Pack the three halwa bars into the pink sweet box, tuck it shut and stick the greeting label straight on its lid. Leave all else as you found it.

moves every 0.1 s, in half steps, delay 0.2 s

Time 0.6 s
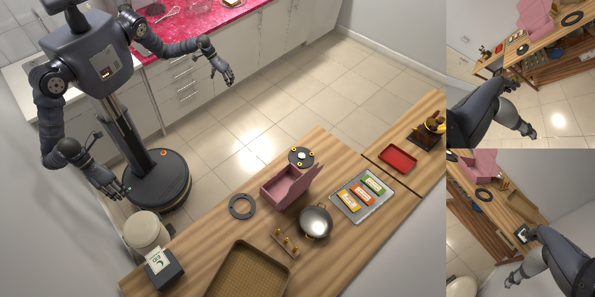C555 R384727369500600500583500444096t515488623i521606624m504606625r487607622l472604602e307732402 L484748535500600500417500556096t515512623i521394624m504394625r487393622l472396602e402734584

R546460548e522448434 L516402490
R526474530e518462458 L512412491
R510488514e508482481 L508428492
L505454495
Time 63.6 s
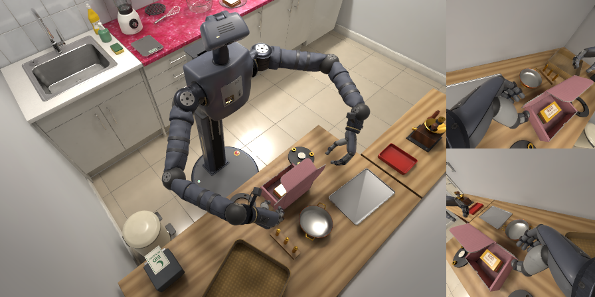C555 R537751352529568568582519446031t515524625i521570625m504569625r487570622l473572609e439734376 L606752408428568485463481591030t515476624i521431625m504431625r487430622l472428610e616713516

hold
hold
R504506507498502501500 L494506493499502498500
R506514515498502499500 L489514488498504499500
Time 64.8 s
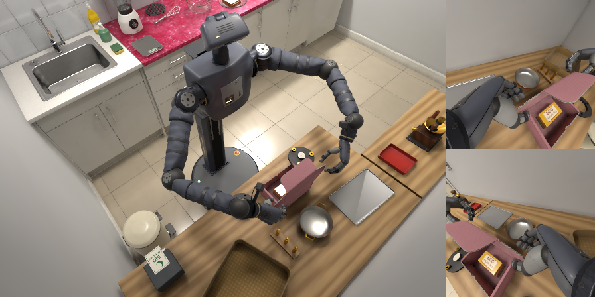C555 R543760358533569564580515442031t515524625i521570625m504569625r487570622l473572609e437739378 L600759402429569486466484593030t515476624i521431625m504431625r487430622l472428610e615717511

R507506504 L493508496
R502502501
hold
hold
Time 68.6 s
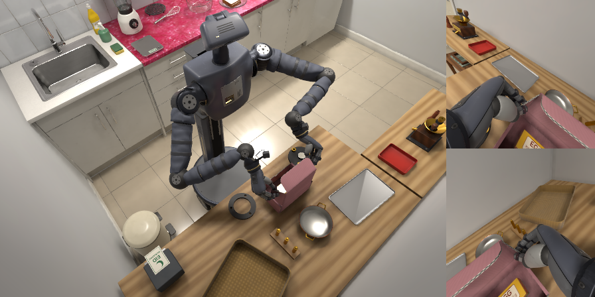C555 R543762372574566488470516406000t516540625i521555625m504553625r487551622l472551609e440756387 L587762405492566425401483496000t515463624i521449626m504449624r488451622l472450609e613725506

R512504515501534498500 L480504493498466501500
R510506514497528495500 L482506494495472497500e466536457
R500512516489518490500 L482512503487482491500e471548483
R491520521481508484500e484532527 L479518514479492485500e475558508
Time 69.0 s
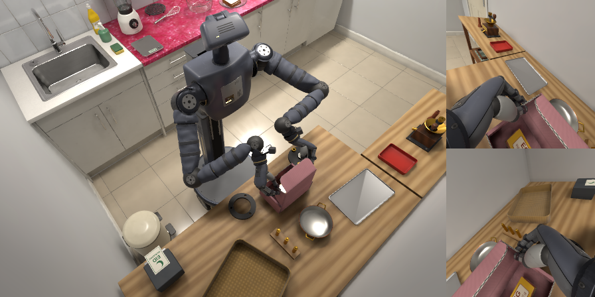C555 R545762374569565469447517417000t516540625i521555625m504554625r487551622l472551609e454760391 L584762404511565425406483471000t515463624i521449626m504449624r488451622l472450609e605735494

R486524524474502480500e463542539 L478524520473498482500e477562524
R486528524471500476500t500518493e454546547 L479528522470500479500e478562533
R487530522471500476500e451542550 L480530520469500477500e476560535
R487532520471500476500e451540552 L482532517470500479500e472560536
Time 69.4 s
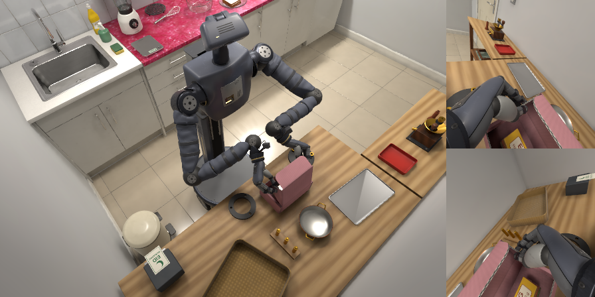C555 R543765378574550455443511418000t516540625i521555625m504554625r487551622l472551609e453766396 L581765407523550416406488468000t515463624i521449626m504449624r488451622l472450609e600745494

R489534520472498478500e453534551 L484534517472500480500e464568544
R492532517474498480500e461530547 L487532514475502482500e457570550
R496522509484498488500e477518531 L491522506484502488500e468548535
hold
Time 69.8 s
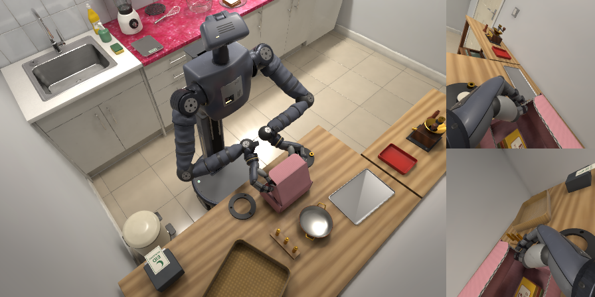C555 R539770382581524447444502417000t516540625i521555625m504554625r487551622l472551609e441775409 L577770411529524407405497469000t516463624i521449626m504449624r488451622l472450609e592762504

L499506498t502482493i500507497m501501500
hold
Rt499513495i500495498m500495497r501496498
R502504501t500504498i500498499m500498499r500499499
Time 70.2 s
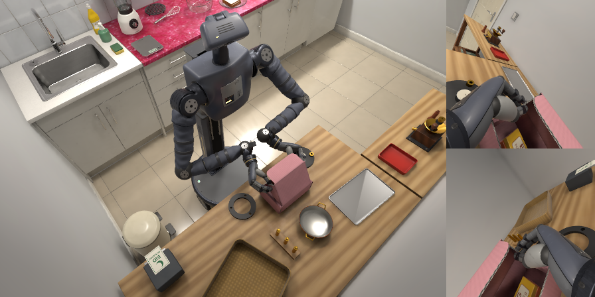C555 R539771383582521446445501417000t516540625i521555625m504554625r487551622l472551609e440776410 L577771412529521407405499470000t516463624i521449626m504449624r488451622l472450609e591764506

R501502504t500499500i500501500m500501500r500501500l500501500e498508515
R499502504t500498500i500502500m500502500r500502500l500503500e495512522
R499500504t500497500i500503500m500504500r500503500l500504500e495510520
R497500505t500496500i500504500m500504500r500504500l500505500
R494500508t500488500i500512500m500512500r499518501l500515500
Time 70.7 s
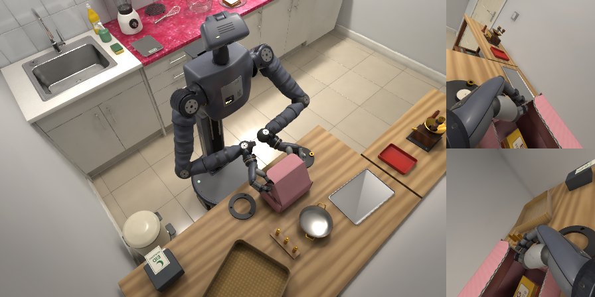C555 R539771383582521446445501417003t516538625i521557625m504556625r487552622l473552609e439778413 L577771412529521407405499470000t516463624i521449626m505449624r488451622l472450609e591764506

R483496521t499481500i500520499m500518500r500522500l500521500
R473490530499500502500t499477500i500521500m500522500r502530497l500523500
R459482511498494509500i500513500m500515500r502515498l500514500 L499502498
R452480482501486518500r501506500l500508499e439464462
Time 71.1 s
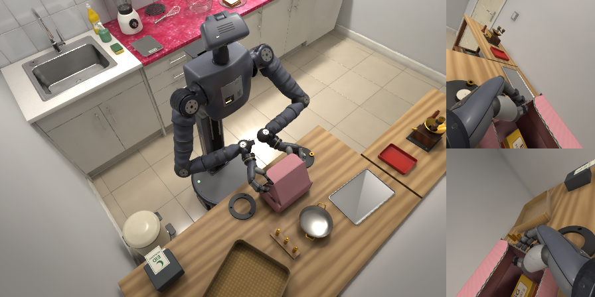C555 R537771386582522447445501416028t516527625i521570625m504569625r486569623l472568610e437779415 L577771411529521407405499470000t516463624i521449626m505449624r488451622l472450609e590764506

R450480449500482525500m500501500l500505499e426440439
R458478432499480529500r499499501e429426432
R473474437497478530500e442424437 L499502498500500500500
R488468454499478529500r500499500
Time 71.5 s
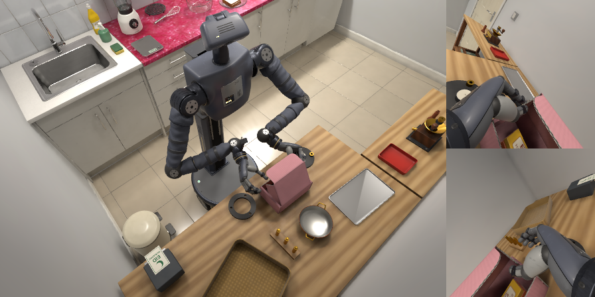C555 R528767384583531453453495412057t515511625i521583625m504583625r488584622l472584609e426772408 L577771411529521407405499470000t516463624i522449626m505449624r488451622l472450609e590764506

R508462475500478531500
R526458495500478531500
R540454510498478532500
R548452518498478532500 Li499505497r500504498
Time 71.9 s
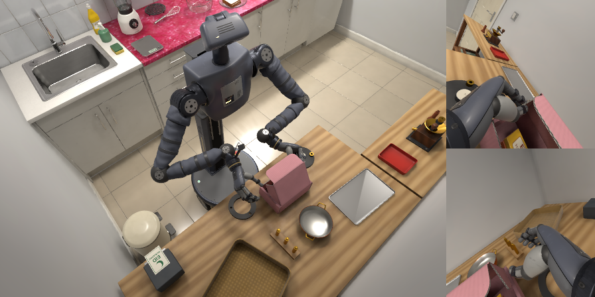C555 R526760374580551468472484405058t515510625i521583625m504583626r488583622l472586609e420757394 L577771411529521407405499470000t516463624i522449626m505449624r488451622l472450609e590764506

R551450522499478529500e576480460
R552452524499478529500e585474461
R552456526500478531500e588474465
R551462528500478531500e586464465
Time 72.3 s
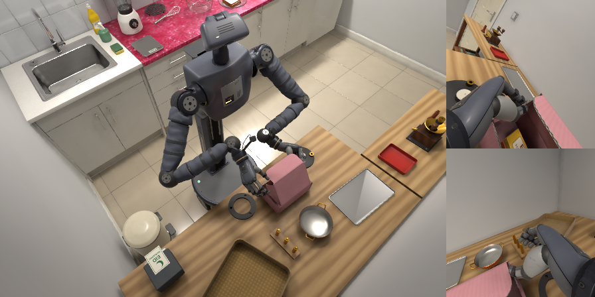C555 R534752378572566478489479403058t515510625i521583625m504583626r488583622l472586609e431754388 L577771411529521407405499470000t516463624i521449626m505449624r487451622l472450609e590764506

R551472528499478529500e581460471
R549484529499480529500e577466480
R545496532500478531500
R544502536498478532500
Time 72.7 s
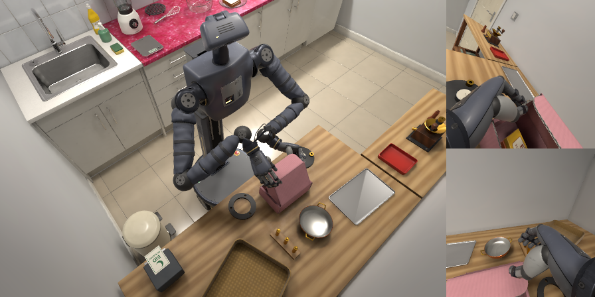C555 R544745384558580488510478403058t515510625i521583625m504583626r488583622l472586609e449747381 L577771411529521407405499470000t516463624i521449626m505449624r487451622l472450609e590764506

R545508538497478530500
R545510538499478529500
R545512538499478529500
R544512536499478529500
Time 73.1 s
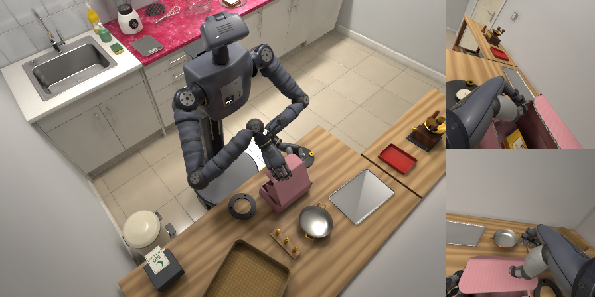C555 R553745392540591495530482406058t515510625i521583625m504583626r488583622l472586609e464742380 L577771411529521407405499470000t516463624i521449626m505449624r487451622l472450609e590764506

R545514538500478531500
R545514538500478531500e566470516
R545518538499478529500e562464515
R542520535499480527500e552454509
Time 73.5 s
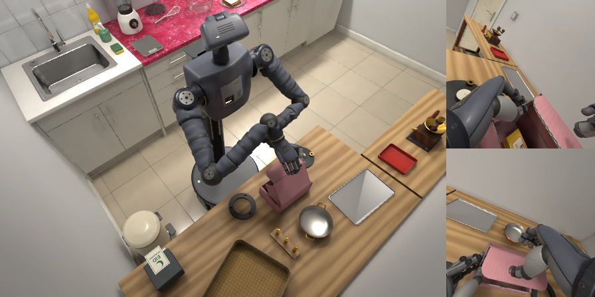C555 R562748400519598499548490413058t515510625i521583625m504583626r488583622l472586609e479738383 L577771411529521407405499470000t516463624i521449626m505449624r487451622l472450609e590764506

R525526525500488516500e530460503
R509530512500494506500e505474495
R499528504e494484491
R498520501e494490493 Lt501482494r502505498
